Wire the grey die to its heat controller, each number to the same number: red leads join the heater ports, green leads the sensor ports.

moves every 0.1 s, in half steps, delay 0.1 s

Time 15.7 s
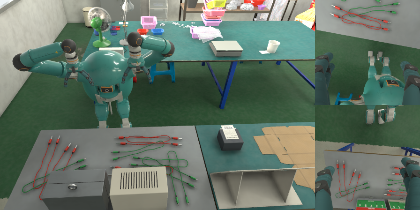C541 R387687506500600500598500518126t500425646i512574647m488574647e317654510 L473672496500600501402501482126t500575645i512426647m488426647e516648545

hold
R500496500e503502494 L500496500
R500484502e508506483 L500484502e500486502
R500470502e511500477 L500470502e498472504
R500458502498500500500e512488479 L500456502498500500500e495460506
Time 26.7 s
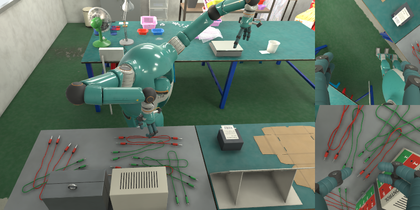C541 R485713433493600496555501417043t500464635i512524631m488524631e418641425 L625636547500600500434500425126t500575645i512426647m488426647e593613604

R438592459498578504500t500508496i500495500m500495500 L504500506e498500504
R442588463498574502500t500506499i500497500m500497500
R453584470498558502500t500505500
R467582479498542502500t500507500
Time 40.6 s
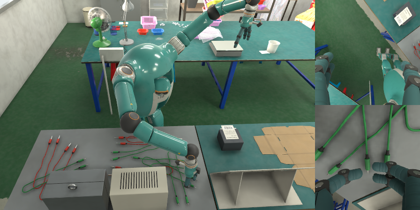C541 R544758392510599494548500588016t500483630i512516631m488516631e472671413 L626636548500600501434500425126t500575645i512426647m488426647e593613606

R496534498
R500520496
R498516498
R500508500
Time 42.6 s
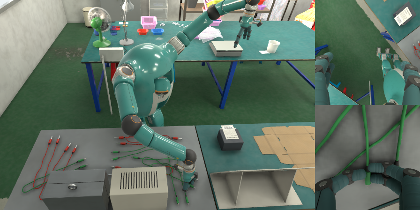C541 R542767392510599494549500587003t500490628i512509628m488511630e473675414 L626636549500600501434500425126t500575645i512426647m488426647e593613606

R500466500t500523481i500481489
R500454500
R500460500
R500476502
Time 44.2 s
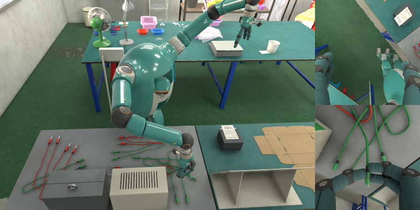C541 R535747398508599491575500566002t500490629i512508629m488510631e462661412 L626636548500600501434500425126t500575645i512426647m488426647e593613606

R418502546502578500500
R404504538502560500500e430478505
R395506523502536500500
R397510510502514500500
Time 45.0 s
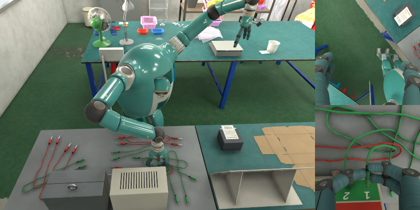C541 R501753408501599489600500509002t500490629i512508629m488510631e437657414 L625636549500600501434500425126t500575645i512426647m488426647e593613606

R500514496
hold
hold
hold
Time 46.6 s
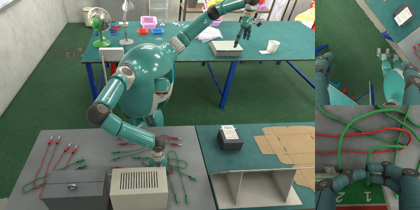C541 R501757401501600492600500509002t500490629i512508630m488510631e439659413 L626636549500600501434500425126t500575645i512426647m488426647e593613606

R501500474
R503500468
R504498464
R503498470
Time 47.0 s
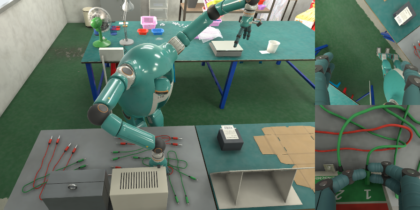C541 R501757399500600492600500509002t500490629i512508629m488510631e439660413 L625636549500600500434500425126t500575645i512426647m488426647e593613606

R501498472
R501498478
R501498486
R502500494
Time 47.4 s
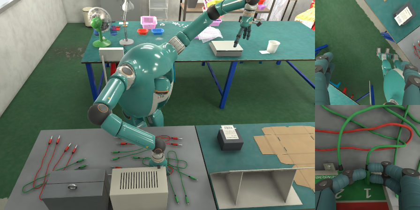C541 R501757399500600493600500510002t500490629i512508629m488510631e439660413 L625636549500600500434500425126t500575645i512426647m488426647e593613606

R502500500
R500500502
hold
hold
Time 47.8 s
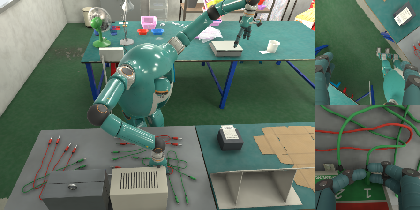C541 R501757399501600491600500509002t500489629i512508629m488510631e439660413 L626636548500600501434500425126t500575645i512426647m488426647e593613606

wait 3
R502502502
hold
hold
R500500502t500522481i500482488m500479486
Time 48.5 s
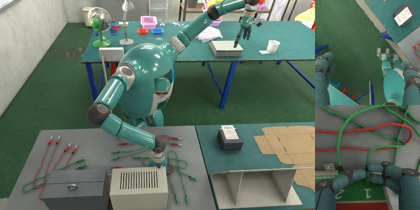C541 R501757399501600491600500509002t500489629i512508630m488510631e439660413 L626636548500600501434500425126t500575645i512426647m488426647e593613606

R500498502t500512491i500492495m500489493
R500496500t500499498i500503499m500501498
R500492500t500494501i500508501m500506500
R500478502t500493500i500508501m500507499e496482504
R500462506t500494501
R499450520t500498500i500502501m500502500
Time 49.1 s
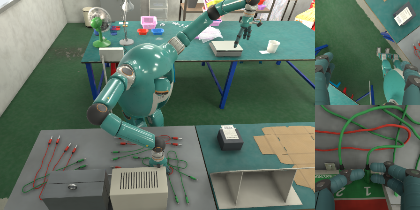C541 R502755400501600492600500509012t500485629i512514630m488514630e438658414 L626636549500600501434500425126t500575645i512426647m488426647e593613606

R501452534500504500500
R521462519500518500500
R544484496500538500500
R577498475498562500500
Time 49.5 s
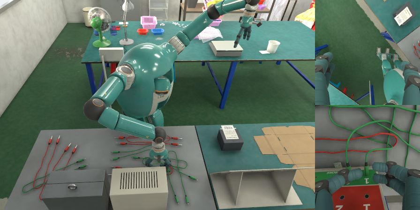C541 R503745404501600491600500503016t500483629i512516631m488516630e437654415 L625636549500600501434500425126t500575645i512426647m488426647e592612606

R598504460498582502500
R596504454498592502500e615524491
R578504451496596502500e598520498
R540504448496598502500e568518503
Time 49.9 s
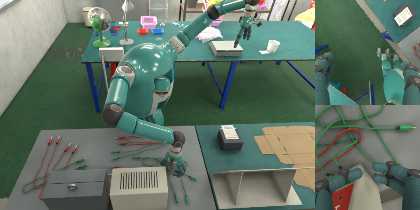C541 R519745398495599491590501457016t500483629i512516631m488516630e457659412 L626636548500600501434501425126t500575645i512426647m488426647e593612606

R502506446498596502500e536516504
R482504447498588502500e516510503
R476510455498578502500
R485504469498552502500
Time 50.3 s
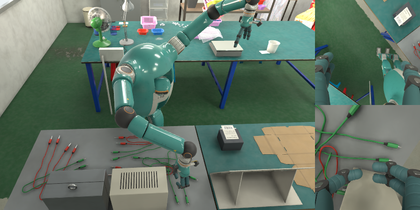C541 R525747385487599496531501405016t500483629i512516631m488516630e468662412 L625636549500600501434500425126t500575645i512426647m488426647e593613606

R493500482500528500500
R496500494500512500500
hold
hold
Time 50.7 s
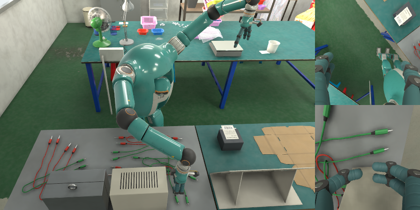C541 R522747381485599500505500400016t500483629i512516631m488516630e468664412 L626636549500600501434500425126t500575645i512426647m488426647e593613606

hold
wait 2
R500500498
hold
hold
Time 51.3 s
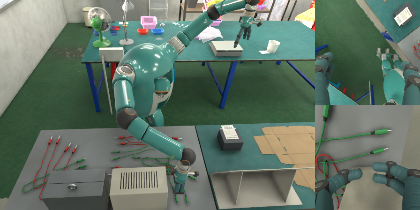C541 R522747381485599499505500400016t500483629i512516631m488516630e468664412 L626636548500600501434500425126t500575645i512426647m488426647e593613606

hold
R494510498
R488524497
R478548495
R472564493
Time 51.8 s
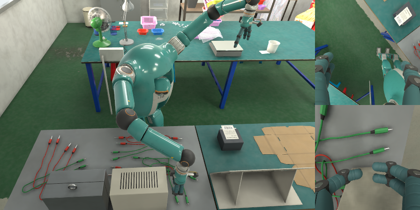C541 R522749380485599499505500400016t500483629i512516631m488516630e468665412 L626636549500600501434500425126t500575645i512426647m488426647e593613606

R476564493
R488554495
R496540500
R502524500
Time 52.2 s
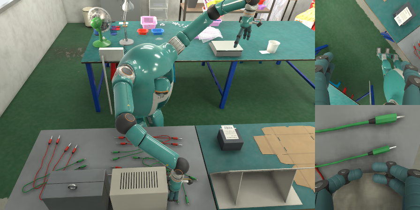C541 R516763379485599500505500400016t500483629i512516631m488516630e467672412 L625636548500600501434500425126t500575645i512426647m488426647e593613606

R514510501
R528504501e530502505
R530500501
R526496503
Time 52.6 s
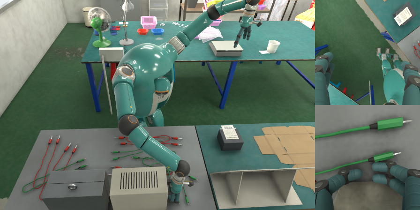C541 R518766379485599500505500400016t500483629i512516631m488516630e471675413 L625636548500600501434500425126t500575645i512426647m488426647e593613606

R514484501
R504470500
R494448500
R492434500
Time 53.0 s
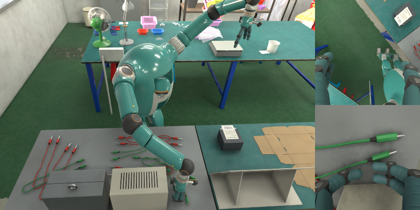C541 R523764379485599499505500400016t500483629i512516631m488516630e473673414 L626636548500600501434500425126t500575645i512426647m488426647e593613606

R494444500
R496466500
hold
R500496500
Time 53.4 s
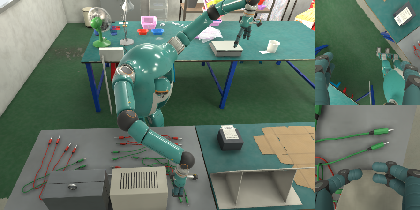C541 R522752380485599499505500400016t500483629i512516631m488516630e469667412 L625636549500600501434500425126t500575645i512426647m488426647e593613606

hold
hold
R520500501500488500500
R546498500500474500500
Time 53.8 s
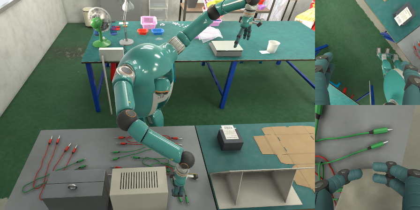C541 R522751379485599499506500400016t500483629i512516631m488516630e469666412 L625636548500600501434500425126t500575645i512426647m488426647e593613606

R576496497500456500500
R592496498498438500500e585512526
R562496497498428498500e551502516
R518494491500422498500e500494500
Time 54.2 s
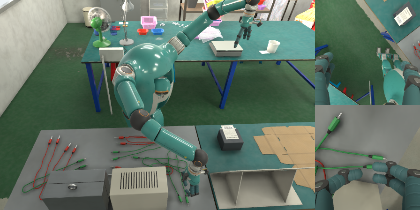C541 R538750379487599494543500410016t500483629i512516631m488516630e482669416 L626636548500600501434501425126t500575645i512426647m488426647e593613606

R485496485500412498500e465492486
R475498485500402498500e449488484
R475492483500396498500
R473496485500396500500
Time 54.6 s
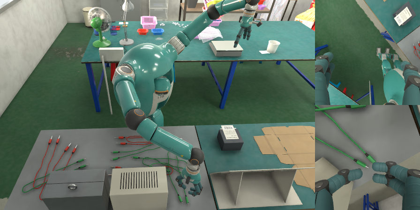C541 R536749376493599489586500448016t500483629i512516631m488516630e478667415 L625636548500600501434500425126t500575645i512426647m488426647e593612606

R475496485500402500500
R479496485500412500500
R484498491500440502500
R492498496500466502500e490494498
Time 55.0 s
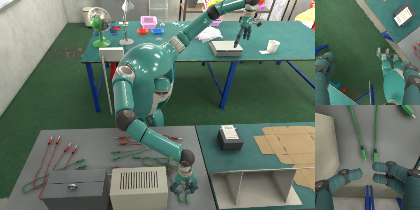C541 R531748373503599488597500524016t500483629i512516631m488516630e467667412 L625636548500600501434500425126t500575645i512426647m488426647e593613606

R496498498500486500500e498492498
hold
hold
hold
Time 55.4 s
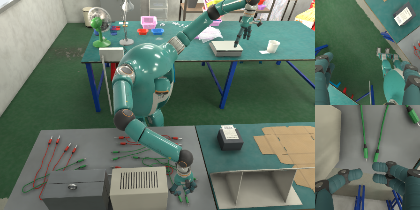C541 R530748372504599488594500534016t500483629i512516631m488516630e466665412 L626636549500600501434500425126t500575645i512426647m488426647e593613606

hold
hold
R504506500
R510516498
R520534495
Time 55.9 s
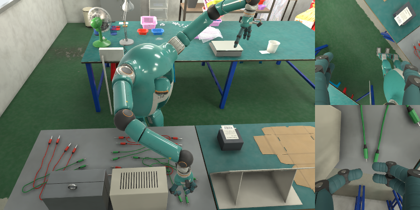C541 R530748372504599488594500533016t500483629i512516631m488516630e466666412 L626636549500600501434500425126t500575645i512426647m488426647e593613606

R528550493500502500500
R530558493
R526554493500502500500
R516544497500502500500
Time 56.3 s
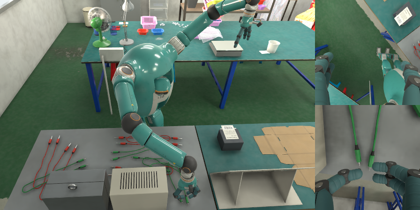C541 R535757371504599489595500533016t500483629i512516631m488516630e474673414 L626636548500600501434500425126t500575645i512426647m488426647e593613606

R508534500
R508520500
R514512501
R526506503
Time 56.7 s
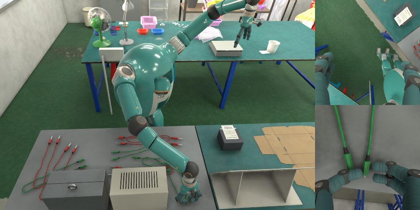C541 R538766371504599489595500532016t500483629i512516631m488516630e480679416 L625636548500600501434501425126t500575645i512426647m488426647e593613606

R530504505
R526500503
R516492501
R506474500
